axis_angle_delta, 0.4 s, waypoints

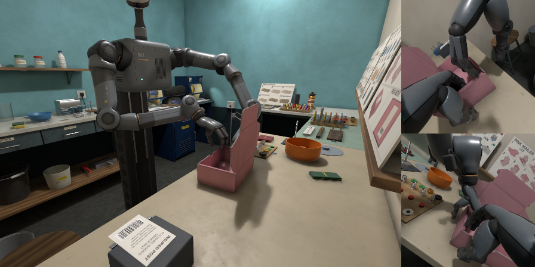R 523 19 905, 21 6 -97, 98 5 22, 49, tips 17 14 123, 26 78 125, 6 80 124, -16 80 121. L 610 48 858, -1 1 -100, -9 100 2, 31, tips 16 -23 123, 26 -71 125, 6 -71 124, -15 -71 121. Base. Camera 962 -664 1204, -59 75 -30, 79 62 -1

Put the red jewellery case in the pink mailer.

right position: -0.1 0.0 2.5; rotation: -0.26 0.95 0.17 0.4; gripper: 4.9; thumb: 0.0 0.0 0.0; index: 0.0 0.1 -0.1; ring: 0.0 0.0 0.0
left position: -0.1 0.0 0.0; gripper: 3.1; thumb: 0.0 0.0 0.0; index: 0.0 0.0 0.0; middle: 0.0 0.0 0.0; ring: 0.0 0.0 0.0
